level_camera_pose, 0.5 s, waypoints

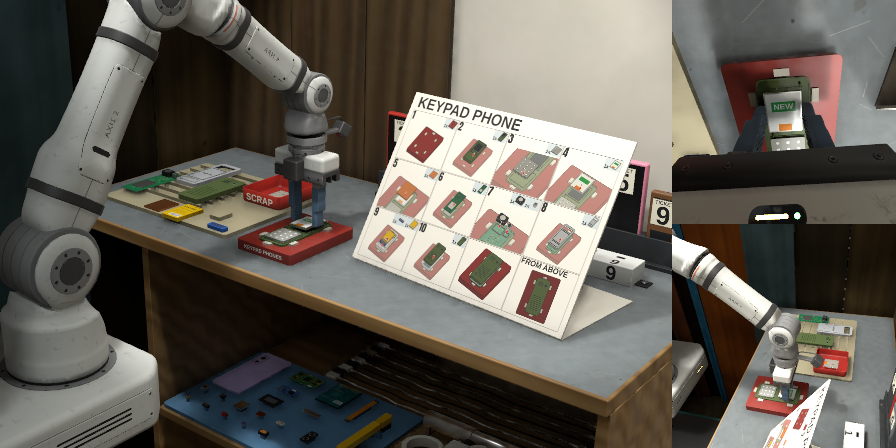R -47 622 1693, 0 100 -1, 77 0 -64, 39. Camera 665, 0 35 94, 100 -1 0
R488656673500600499577500436039

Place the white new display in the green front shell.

R488657674500600500577500436033
